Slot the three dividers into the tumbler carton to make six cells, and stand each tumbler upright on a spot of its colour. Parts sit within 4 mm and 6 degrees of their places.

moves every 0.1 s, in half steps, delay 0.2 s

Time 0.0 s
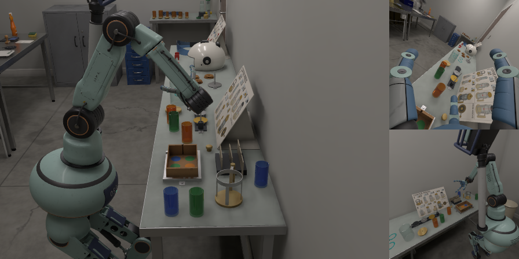C526 R485631623474514596597500526142t500418647i571541647m429541647e440563571

hold
B499502504
B496508513
B491517526
B487524537
B484528544
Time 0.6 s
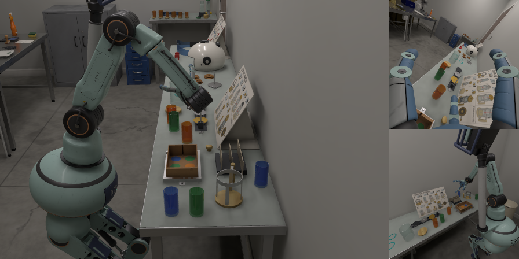C526 R483631629471513595595500530142t500418647i571541647m429541647e439563576

B484529546
B484529547
B486525540
B489519532
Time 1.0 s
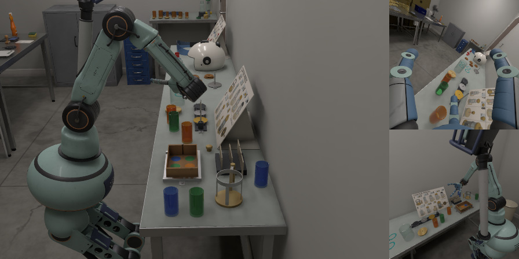C526 R469631653458514590590500543142t500418647i571541647m429541647e433563594

B493512520
hold
hold
R504500497t500501500i499500500m501500500 B500500500
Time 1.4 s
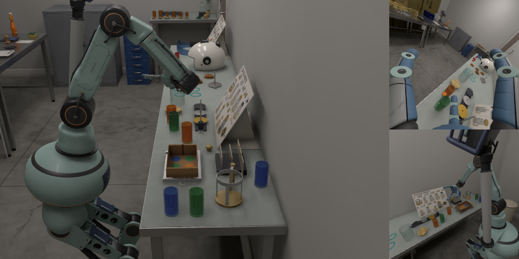C526 R460631664452514587587500549142t500418647i571541647m429541647e430563602

R511496492496502500500t500512500i490494500m510494500
R521490486488502496500
R538482471480506494500t500510499i491495499m509495499
R557478458472508492500t500507499i491495499m509495499
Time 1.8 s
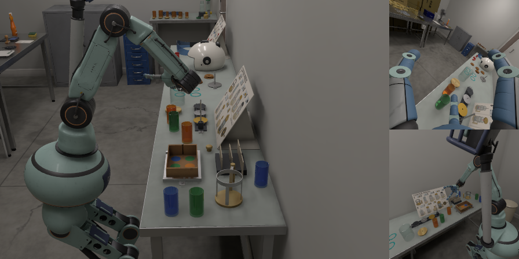C526 R463631662453518586588501548128t500428647i563536647m437536647e429563601

R567478452468508492500t500506500i490495500m510495500
R571482452466510491500t500506500i490494500m510494500
R575486449464510490500t500506500i489494500m511494500
R573492448464510490500t500507500i490494500m510494500
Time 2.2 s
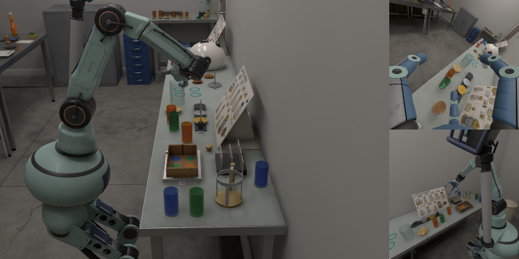C526 R478627652460540582591506541107t500436647i552530647m448530647e426562599

R573498448464510490500t500508500i490494500m510494500
R571502452467510489500t500508500i490494500m510494500
R572508450465510488500t500509500i490494500m510494500
R572514450464512490500t500509500i490494500m510494500
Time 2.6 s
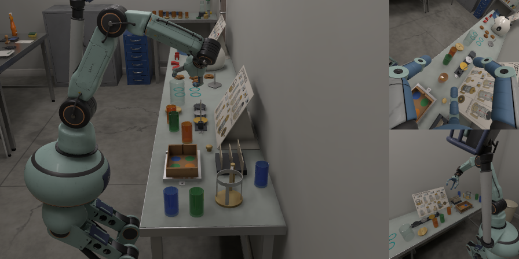C526 R494626640470563571594508532082t500445646i540523647m460523647e430563598

R574518451464512490500t500511500i490494500m510494500
R573524453464510490500t500512500i490494500m510494500
R571530452464510490500t500512500i489494500m511494500
R571536452464510490500t500512500i489494500m511494500
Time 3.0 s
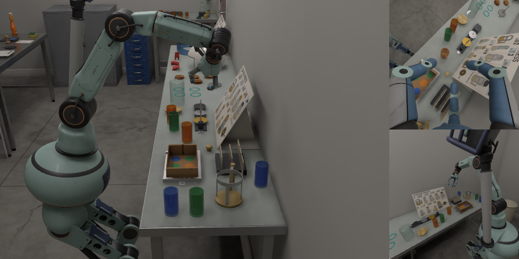C526 R511630628480582554597509522055t500458647i528516647m472516647e438568598

R574542451463510489500t500512500i495497500m505497500
R573546453464508490500t500512500i495497500m505497500
R570552454464508490500t500506500i498499499m502499499
R573558453464510487500t500507497i487492494m513492494
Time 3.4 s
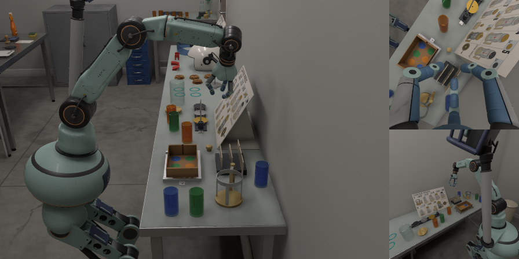C526 R527639617490595531599506513032t500473647i519511647m481511647e447575598

R568558457467510489500t500504500i499499500m501499500
R559556461471508491500t500508497i491495496m509495496
R545544472477506492500t500515494i485491491m516491491
R527530483484504496500t500500501i501500500m499500500
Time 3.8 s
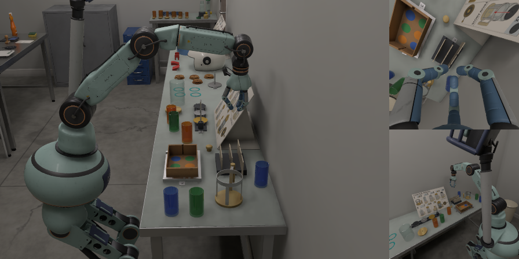C526 R542651606498600507600501505017t500480645i513507645m487507645e457585600

R511514492492500498500i510505505m490505505
hold
hold
Ri502502501m498502501
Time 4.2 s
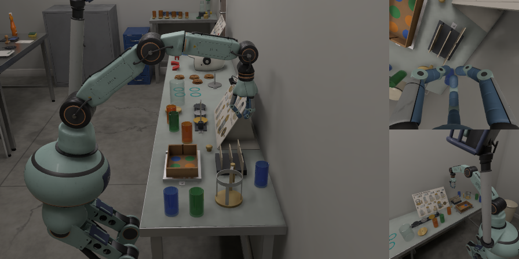C526 R546655603501600500600499503019t500481646i515508646m485508646e460588600

R502502501
R500510500e500508500
R500522500e500522500
R497534501e500536500
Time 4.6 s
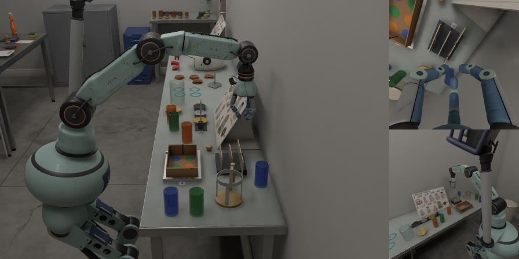C526 R546656604501600500600499503023t500480646i517510647m483510647e460589600

R499544502e500542500
R500554500e502544501
R503556499e503544499
R500544500e502540501
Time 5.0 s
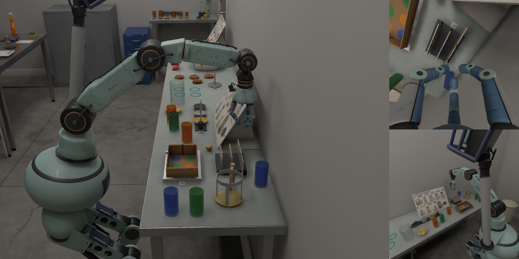C526 R546666604501600500600499503023t500480646i517510647m483510647e460598600

R500542500e502542501
R500542500e502542501
R502546501e502542501
R502542501e502538501
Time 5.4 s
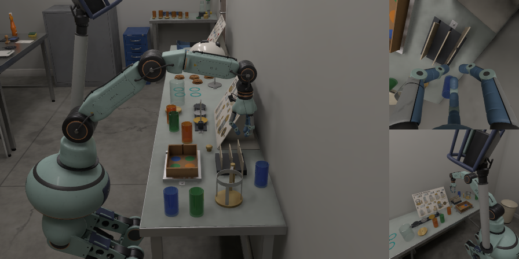C526 R546676604501600500600499503023t500480646i517510647m483510647e460607601

R500540500e502538501
R498532499e500536500
R498520499e498530499
hold
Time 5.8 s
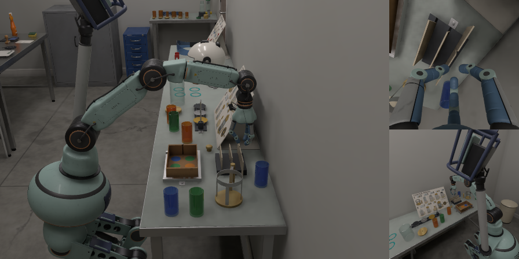C526 R546685604501600500600499503023t500480646i517510647m483510647e460615601

hold
hold
hold
hold
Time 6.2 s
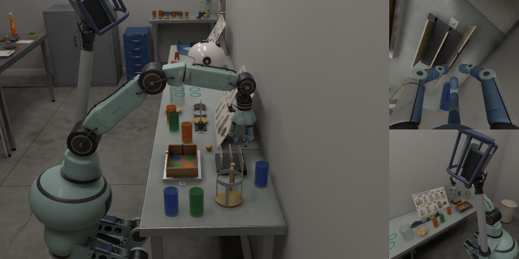C526 R546685604501600500600499503023t500480646i517510647m483510647e460617601

R494512499500502500500
R490524497499504502500
R493532496499504502500
R496536498
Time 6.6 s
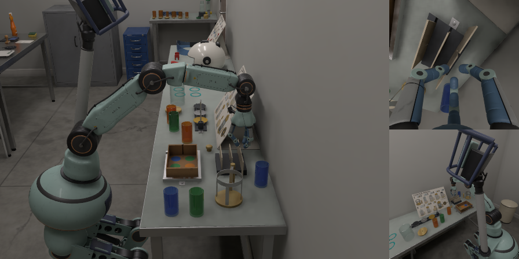C526 R545688603500600500600500502023t500480646i517510647m483510647e459616601

R498536499
R500528500
R500516500
R500506500
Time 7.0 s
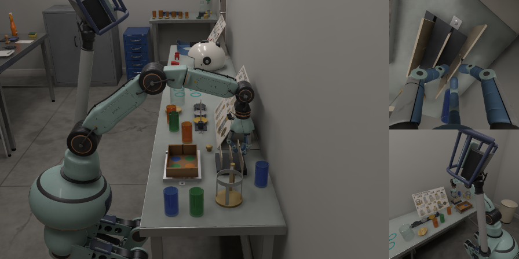C526 R545695603500600500600500501023t500480646i517510647m483510647e460617601

hold
hold
Rt500505500i495498500m505497500
hold
Ri495497500m505497500
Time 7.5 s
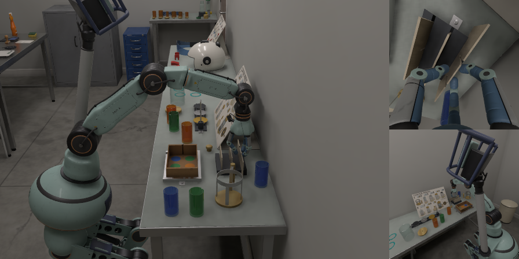C526 R545696603500600500600500501022t500481646i516509647m484509647e460617601

Rt500505500i495497500m505497500
Ri495497500m505497500
Rt500504500i495497499m505497499
Rt500505500i495497499m506497499
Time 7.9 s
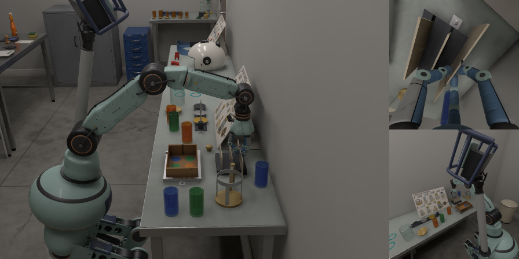C526 R545696603500600500600500501008t500488647i510506647m490506647e460617601

Rt500499500i495497500
Rt500507496i492495495m508495495
Rt500514492i484490488m516489488
Rt500520488i478487481m523486481
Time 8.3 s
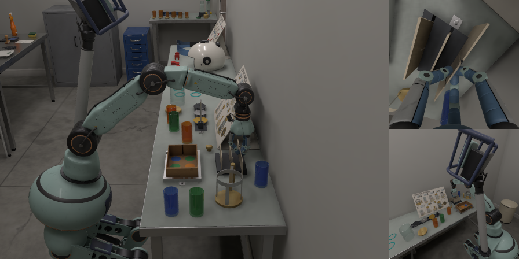C526 R545696603500600500600500501002t500488647i507504647m493504647e460617601

Rm522487482
hold
hold
R500486500
R500472500
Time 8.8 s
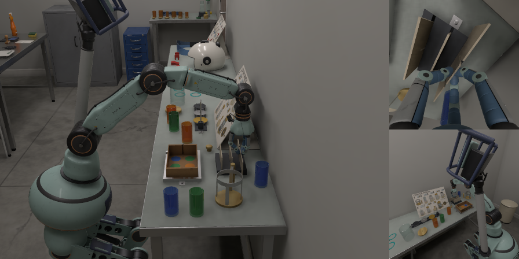C526 R545696603500600500600500501000t500490646i505504645m495503646e460617601

R500458500
R500448500
R500444500
R496440500
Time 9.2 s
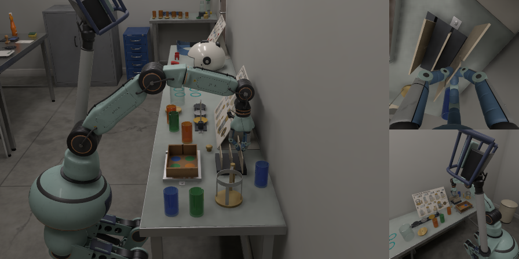C526 R545689603500600500600500501000t500490646i505504645m495503646e459616601

R475436500502500501500
R451436499504500502500
R424458498
R406482497
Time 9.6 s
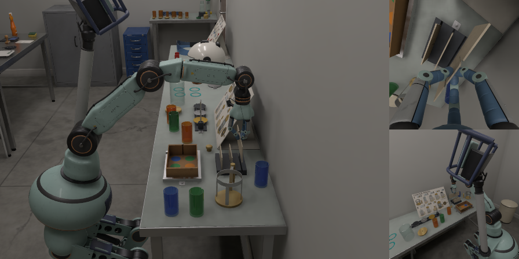C526 R541675603500600501600500501000t500490646i505504645m495504646e453610600

R399494498501498503500
R397496497503498504500
R397498497
R397498497504500502500
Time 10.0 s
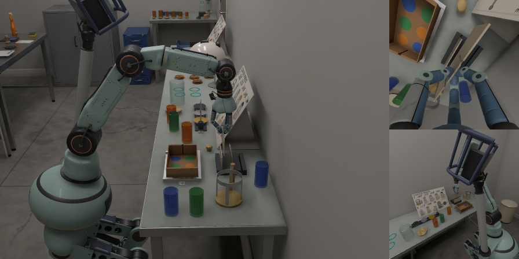C526 R520671602499600502600501502000t500490646i505504645m495503646e433595600

R394498498
R397502497503500504500
R415522498
R439540499
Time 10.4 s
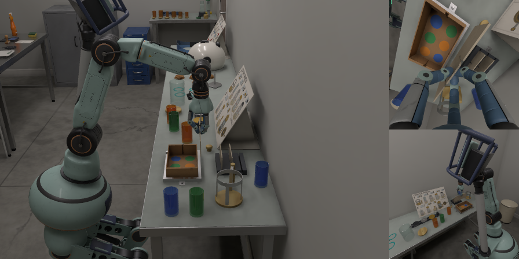C526 R497671602499600504600501502000t500490646i505504645m495503646e412587600

R464540499501498503500
R487528500
R498516499
R500508500
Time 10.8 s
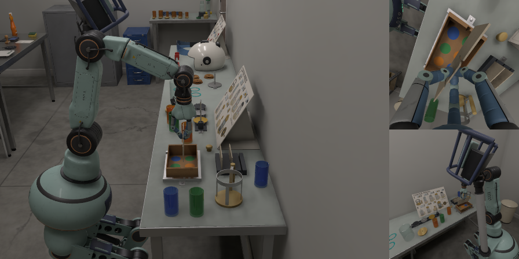C526 R485679601498600505600502503000t500490646i505504645m495503646e407585600

R500504500
hold
hold
hold
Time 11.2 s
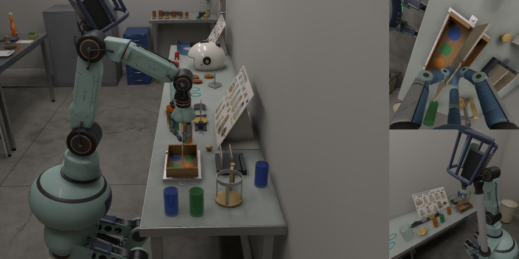C526 R485680601497600505600503503000t500490646i505504645m495503646e408585600

hold
R498504499500502500500
R496508498
R496512498
R498514499
R500516500
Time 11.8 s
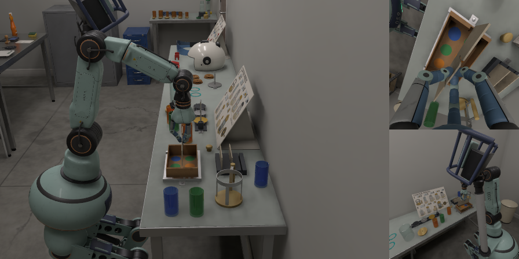C526 R485682601497600505600503502000t500490646i505504645m495503646e408585600

R500514500
R500508496
R501504494
R501504498497500501500
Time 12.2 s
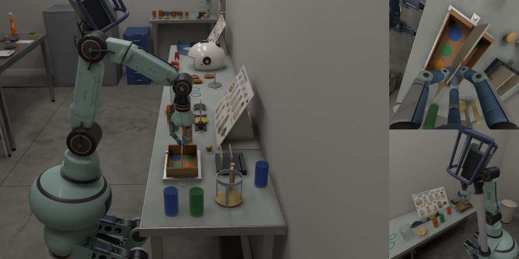C526 R485685601497600505600503502000t500490646i505504645m495503646e409586600

R499506502495500502500
R500508504493500501500
R501510507494500499500
R501512507496500500500
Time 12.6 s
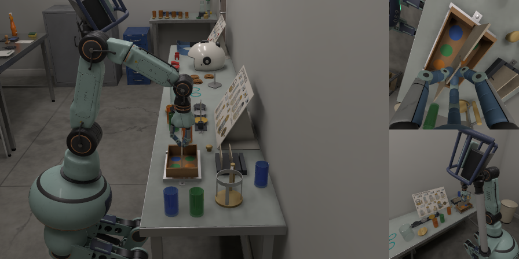C526 R485686600496600502600503502000t500490646i505504645m495504646e410586600

R500512504496500500500
hold
R499502502
hold
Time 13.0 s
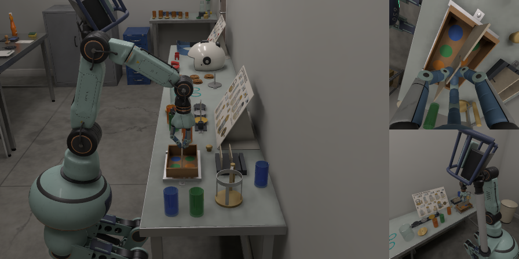C526 R485688602497600498600503502000t500490646i505504645m495504646e411586600

hold
R500508500
R500518500
R500526500
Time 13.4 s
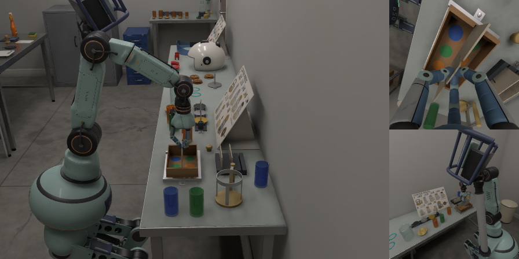C526 R485689602497600498600503502000t500490646i505504645m495504646e411586600

R500530500
R500528500
R500522500
R500516500
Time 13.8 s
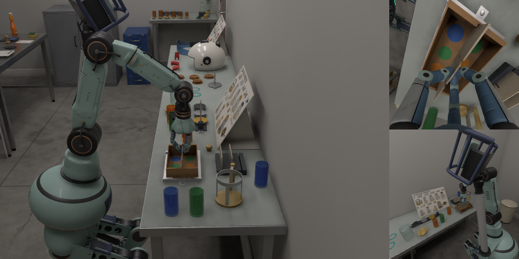C526 R485695602497600498600503502000t500490646i505504645m495504646e414587600

R500512500
R500506500
hold
Rt500518490
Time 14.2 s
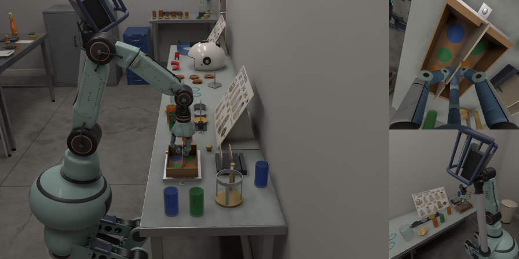C526 R485697602497600498600503502000t500490646i505504645m495504645e415587600

hold
R500500500
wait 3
Rt500516491i482489486m519489486
Rt500507497i492495495m508495495
Rt500499500i501500500m499500500
Rt500497500i503501500m497501500
Rt500496500i505502500m495502500
Rt500491500i510505500m490505500
Rt500490500i510505501m490505501
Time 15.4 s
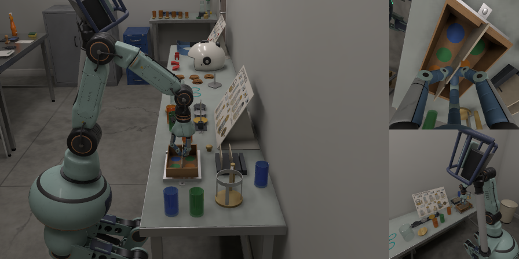C526 R485697602497600498600503502004t500487646i507505646m493505646e415587600

Rt500495500i507504501m493504501
hold
R500488500
R500474500t500501500
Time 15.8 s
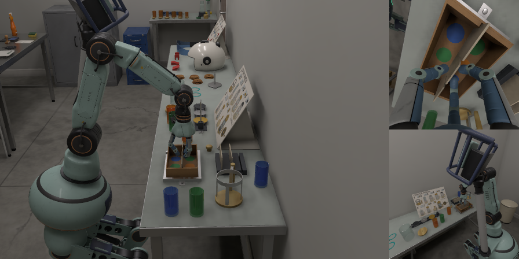C526 R485697602497600498600503502024t500479646i517510646m483510647e415587600

R506454501498500499500
R516438504496500500500
R547450514492500498500
R585474523489500499500
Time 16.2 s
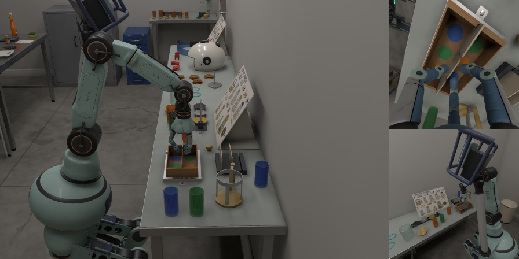C526 R486690602497600497600503502024t500480646i517510646m483510647e412586600

R605494529489500499500
R608502531489500499500
R603502528490500497500
R595504526491500495500
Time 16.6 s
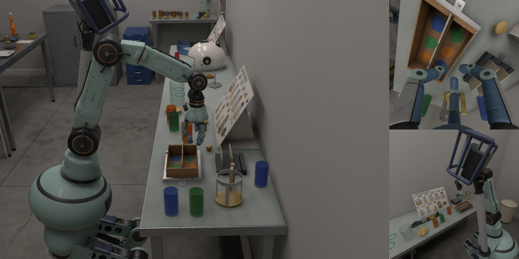C526 R504684607498599490600502501024t500480646i517510646m483510647e429593603

R573502521493500496500
R543502512495500497500
R522500505
R510500503
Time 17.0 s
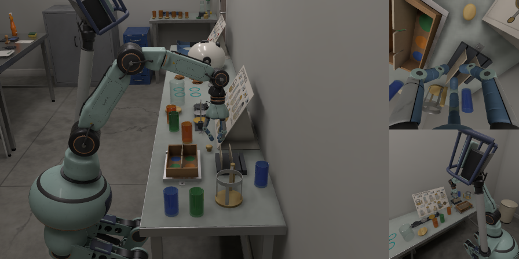C526 R522684612499599484600501501024t500480646i517510646m483510647e442601606

hold
hold
R500500500
hold
hold
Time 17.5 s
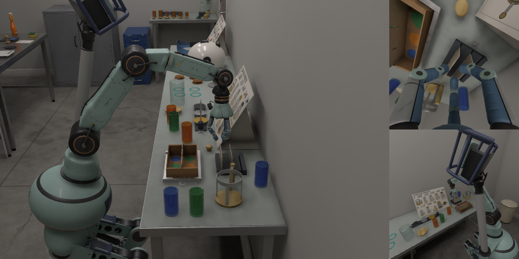C526 R524685612500599483600500501024t500480646i517510646m483510647e443601607

R500512500
R500524500
R501536498
R501542498
R500538500
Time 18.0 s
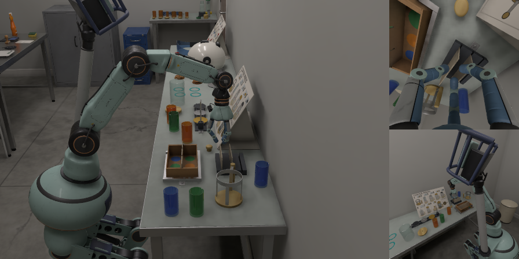C526 R525689612500599483600500501024t500480646i517510646m483510647e444602607

R497528501
R500514500
R500504500
hold
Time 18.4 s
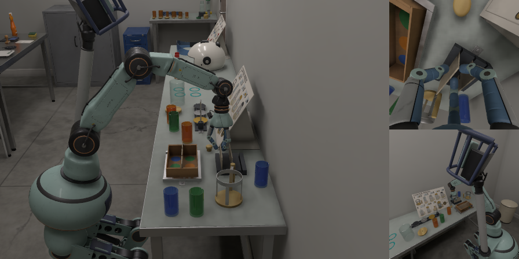C526 R525696612500599483600500501024t500480646i517510646m483510647e446604607

hold
Rt500504500i496498500m504497500
hold
Rt500504500i496498500m505497500
Rt500504500i496497500m505498500
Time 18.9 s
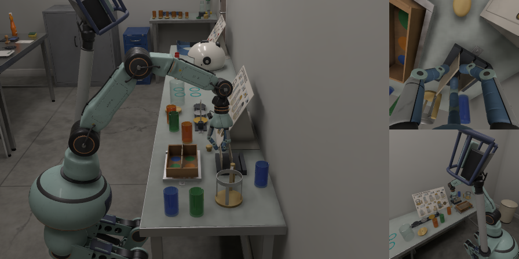C526 R524696612500599483600500501019t500483646i515509647m485508647e445604607

Rt500504500i496497500m505498500
Rt500504500i496497500m505497500
Rt500504500i495498500m505497500
Rt500504500i495498500m505497500
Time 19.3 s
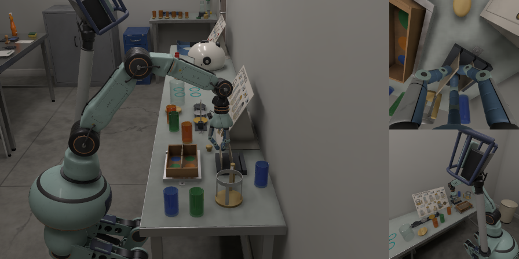C526 R524696612500599483600500501008t500487646i511506647m490506647e445604607

Rt500499500i495497500m501499499
Rt500501499m502498498
Rt500508496i491494494m511493493
Rt500516492i483490487m519489487
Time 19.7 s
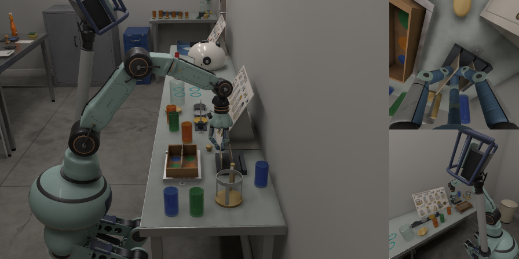C526 R524696612500599483600500501004t500487647i507504648m492505647e445604607

Rt500520488i477487480m525486481
Ri478487482
Rm523486482
hold
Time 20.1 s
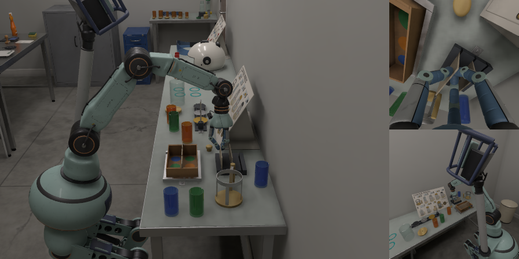C526 R524696612500599483600500501000t500490646i505504646m495504646e445604607

hold
R500486500
R500472500
R500460500499496502500
R500454500499492502500
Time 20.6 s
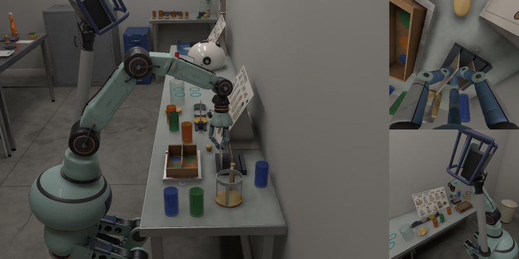C526 R524692612500599483600500501000t500490646i505504646m495504646e445603607

R498452499502482501500
R494452499504470502500
R487458495503466504500
R483462493503464504500
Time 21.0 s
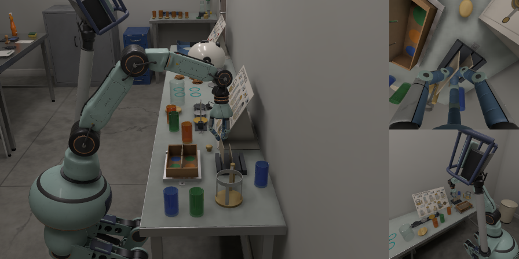C526 R524682612501599484599501515000t500490646i505504646m495504646e441600606

R477468492504464502500
R472470489502466501500
R465478488502466501500
R459484487502464501500
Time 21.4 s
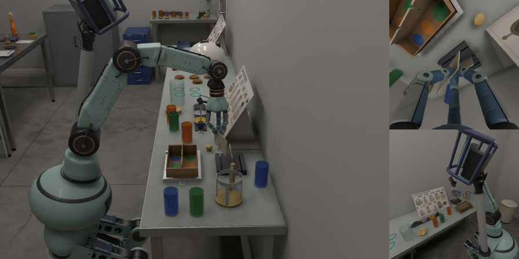C526 R519675610504599487591502542000t500490646i505504646m495504646e433595604

R454490484501464503500
R450494482501464503500
R447496481502464501500
R444498481502464501500
